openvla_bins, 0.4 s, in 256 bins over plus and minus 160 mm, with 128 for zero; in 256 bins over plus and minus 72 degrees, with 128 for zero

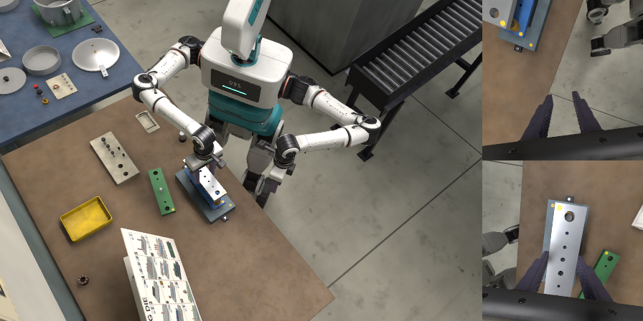R -139 59 1479, -7 51 86, -80 49 -36, 56. L 127 88 1444, -7 52 85, 40 -77 50, 40. Base. Camera 1453, 7 -51 -86

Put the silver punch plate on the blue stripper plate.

128 131 135 128 128 128 88 128 128 128 128 128 128 80 128 128 128
